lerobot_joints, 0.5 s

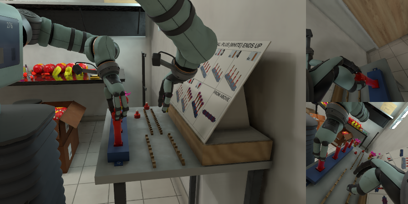R joints 111 43 -121 76 -25 59 91, 519 -71 932, -24 1 -97, 4 100 0, 30, tips 13 18 105, 18 60 105, 4 61 105. L joints 75 38 -70 121 72 -77 62, 387 -43 904, 1 2 -100, -50 87 1, 19, tips 13 -23 104, 18 -54 106, 3 -54 105. Torso joints 230. Base. Camera 405 -629 1107, 14 95 -28, 99 -15 0
{"right_j1.pos": 110.9, "right_j2.pos": 42.8, "right_j3.pos": -121.0, "right_j4.pos": 75.7, "right_j5.pos": -25.0, "right_j6.pos": 58.8, "right_j7.pos": 91.5, "right_grip.pos": 38, "right_thumb_x.pos": 13.0, "right_thumb_y.pos": 17.6, "right_thumb_z.pos": 104.5, "right_index_x.pos": 18.1, "right_index_y.pos": 60.5, "right_index_z.pos": 105.3, "right_middle_x.pos": 3.9, "right_middle_y.pos": 60.8, "right_middle_z.pos": 105.4, "left_j1.pos": 74.6, "left_j2.pos": 37.5, "left_j3.pos": -70.0, "left_j4.pos": 120.8, "left_j5.pos": 72.5, "left_j6.pos": -76.7, "left_j7.pos": 62.1, "left_grip.pos": 23, "left_thumb_x.pos": 12.5, "left_thumb_y.pos": -22.6, "left_thumb_z.pos": 104.2, "left_index_x.pos": 18.1, "left_index_y.pos": -53.9, "left_index_z.pos": 105.5, "left_middle_x.pos": 3.1, "left_middle_y.pos": -53.7, "left_middle_z.pos": 104.7, "t1.pos": 230.1, "forward.pos": 0.0, "left.pos": 0.0, "turn_left.pos": 0.0}

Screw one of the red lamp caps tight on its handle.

{"right_j1.pos": 110.9, "right_j2.pos": 42.8, "right_j3.pos": -121.0, "right_j4.pos": 75.7, "right_j5.pos": -25.0, "right_j6.pos": 58.9, "right_j7.pos": 91.5, "right_grip.pos": 38, "right_thumb_x.pos": 13.1, "right_thumb_y.pos": 17.0, "right_thumb_z.pos": 104.6, "right_index_x.pos": 18.1, "right_index_y.pos": 60.0, "right_index_z.pos": 105.4, "right_middle_x.pos": 3.9, "right_middle_y.pos": 60.4, "right_middle_z.pos": 105.4, "left_j1.pos": 76.9, "left_j2.pos": 34.1, "left_j3.pos": -67.0, "left_j4.pos": 99.4, "left_j5.pos": 121.6, "left_j6.pos": -76.0, "left_j7.pos": -23.6, "left_grip.pos": 5, "left_thumb_x.pos": 13.9, "left_thumb_y.pos": -38.8, "left_thumb_z.pos": 99.3, "left_index_x.pos": 17.1, "left_index_y.pos": -41.1, "left_index_z.pos": 101.5, "left_middle_x.pos": 3.5, "left_middle_y.pos": -49.9, "left_middle_z.pos": 103.1, "t1.pos": 229.8, "forward.pos": 0.0, "left.pos": -0.1, "turn_left.pos": 0.0}
